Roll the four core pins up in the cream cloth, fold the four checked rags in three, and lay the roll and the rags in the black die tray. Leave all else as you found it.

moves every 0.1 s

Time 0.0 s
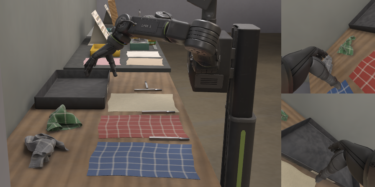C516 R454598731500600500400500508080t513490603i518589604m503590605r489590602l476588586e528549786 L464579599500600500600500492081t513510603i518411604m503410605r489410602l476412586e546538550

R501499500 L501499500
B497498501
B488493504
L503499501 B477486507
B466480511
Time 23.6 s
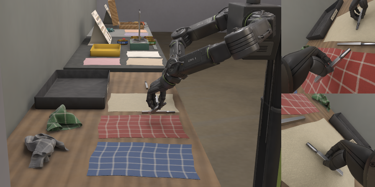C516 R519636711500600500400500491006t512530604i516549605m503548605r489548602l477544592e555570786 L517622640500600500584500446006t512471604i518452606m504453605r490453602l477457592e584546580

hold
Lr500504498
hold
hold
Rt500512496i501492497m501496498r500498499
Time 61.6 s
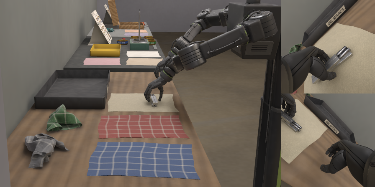C516 R530622767500600500400500496034t513516604i518563606m503563605r490563603l477565592e594548825 L516635711500600501600500502039t513487605i517435605m503435605r490434602l477433592e551569639

R504502480r500499500 L501479498499500500500t500499500i500501500m500501500r500501500l500501500e491476500
R504503477 L503485495e492477500
R505504476501500501500t500501500i500499500m500499500l500499500 L506491492t500498500i500502500r500502500e495482496
R505506474 L511495484500500501500t500494499i500503499l500501500e496483490
R505507473500500502500 L516497477t500498500i500502500m500502500r500502500e497481484
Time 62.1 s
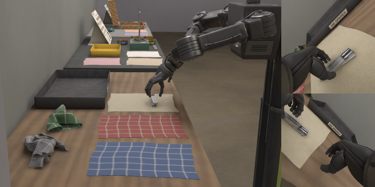C516 R531624759499600500400499496034t513516604i518562606m503563605r490563603l477565592e587552822 L517629710499600500600501502037t513485605i517436605m503436605r490436602l477434592e548560637

R505508473 L521498471500500501500t500492499i500504500l500502500e497476481
R506508473500500502500t500501500i500499500m500499500r500499500 L524498467500500501500t500500501i500501500r500502500l500501500e497471483
R505509474 L525499467t500495500i500502500m500501500r500501500l500502500e498471484
R505511475i500499500l500499500 L524499468499500501500t500503500i500499500r500501500e500477484
R505512477500500501500 L521502472499500501500t500502500e502488486
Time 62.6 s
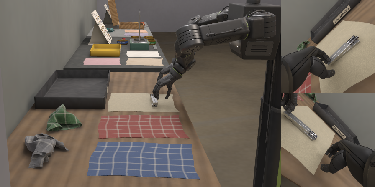C516 R533628748497600500400497496031t513517604i518561606m503561605r490562603l477564592e579558816 L526628696497600500600503502028t513480604i517439605m503438605r490438602l477436592e547549630

R504513478 L519506476500499501500i501500500m500501500r500501500l500501500e503496487
R504514480500500501500 L517511481500499501500
R503514482 L515514484500499501500i500501500
R504513485500500501500e488511486 L513516487500499501500
R503511487 L511516489
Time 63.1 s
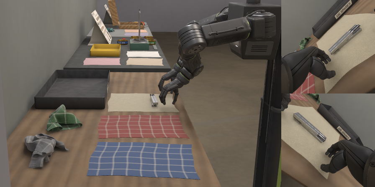C516 R534633740496600500400496496031t513517604i518561606m503561605r490562603l477563592e573564810 L532632689495600500600505503030t513482605i518439605m503439605r490439602l477437592e548551625

R503507492 L507510493
L504505496
hold
R501499499
hold
hold
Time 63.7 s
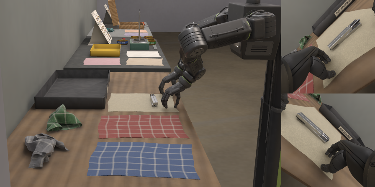C516 R534636738495600500400495496031t513517604i518561606m503561605r490562603l477563592e572566808 L534636687495600500600505503030t513482605i518440605m503439605r490439602l477437592e549553624

hold
R501500499 L501500499
R501503500500500499500 L501502500500500499500
R501505500500500497500 L501505500499499497500
R501505500 L501506500
R501504500 L501505500
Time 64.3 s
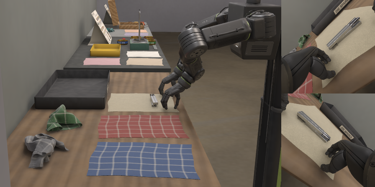C516 R534637737498600500400498496031t513517604i518561606m503561605r490562603l477563592e571566808 L534637687497600499600503504030t512482604i518440605m503439605r490439602l477437592e549553625

R501504500 L501504499500500499500
R501503500
R500502500 L500502499
Rt500502501i500498500m500498500r500497500l500498500 Lt501499500i500502500m500502500r500502500l500502500
R499502500t501507499i500495499m500498499r500493500l500493500 L499502499t501487498i500507499m500503500r500505500l500506500
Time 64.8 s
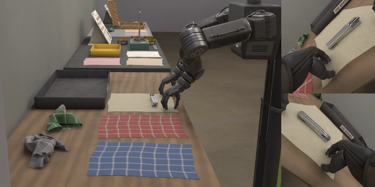C516 R535637737498600500400498496029t512518605i518560606m503560605r490560603l477562592e571566808 L535637687499600500600501504029t512482604i518441605m503440605r490440602l477438592e549553624

R499502500t501516497i499491498m500495499 L499502499t503472490i500515496m500507498r500505500
R498502500t502523493i499488497m500493498r500495500l500494500 L498502499t506459479i499522492m500511496r500505500l500505500
R497501500t502519494i500490498r500497500 L498501500t505466480i499520492m500512496r500505500l500504500
R498500500i500492498m500495499r500496500l500496500 L498500500t503480488r500505500l500505500
R499500500t501506499i500494499m500496500r500496500l500496500 L498500499t503481489i500516494m500505499r500505500l500505500
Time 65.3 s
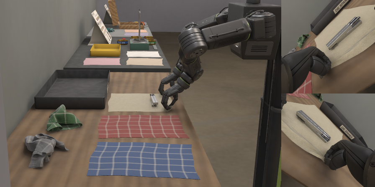C516 R533637737498600500400498496000t514538599i517549603m503553603r490553603l476555592e571566808 L534637687498600499600502504000t513459598i515450603m503451602r490447602l476445592e549554625

R498501500t501506498i500494498m500496500r500496500l500496500 L498501499t503484491i501516494r500504500l500505500
Rt501507498i500493498m500496500r500496499l500497500 L498502498t503485493i502515495m501505500r500504500
R497502499t501508497i499491498m500496500r500496499l501497500 L497502498t503487494r500503500l501503500
R497502499m500497499l501497500 L497502499t503484491i501516494m501505499r500503500
R497502500t501509496i499491497m500497499r500497500l500497500 L497502500t503483490i499516494m500506498r500503500l500503500
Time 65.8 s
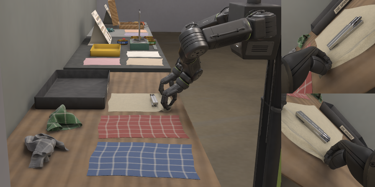C516 R533637737497600500400497496000t514538601i517548604m503548604r490547602l477549592e571566808 L533637686498600499600502504000t514459600i518452604m504452604r490453602l477451592e549553624

R497503500t501511495i500490496m500497499l500497500 L497502500t503480488i499517493m500507497
R497502500r500498500 L497502499t505476484i500520491m500508496
R497502500 Lt506473482i501521490m500509496r500501500l500502500
Rt501512495m500498500r500499500 L498502498t507471479i501523489m501510496r500501500
R498502500r500499500l500499500 Lt506471478i500523488
